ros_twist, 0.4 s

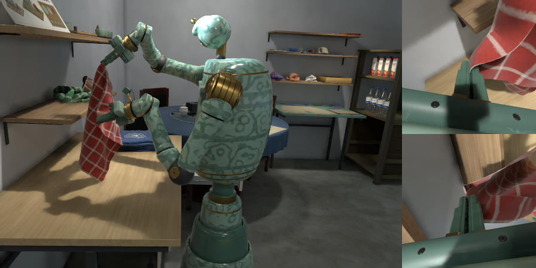R 537 -108 1331, 79 2 -62, -62 -1 -79, 3. L 512 59 1118, 92 -18 -35, -36 -75 -56, 2. Base. Camera 153 1247 1397, -3 -97 -26, -100 2 5

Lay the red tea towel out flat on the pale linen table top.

right_twist: {linear: {x: 0.002, y: -0.014, z: -0.014}, angular: {x: 0.01, y: -0.02, z: 0.00}}
right_gripper: {position: 0.000}
left_twist: {linear: {x: 0.016, y: 0.060, z: 0.078}, angular: {x: 0.48, y: 0.09, z: -0.06}}
left_gripper: {position: 0.000}
cmd_vel: {linear: {x: 0.000, y: 0.000}, angular: {z: 0.000}}
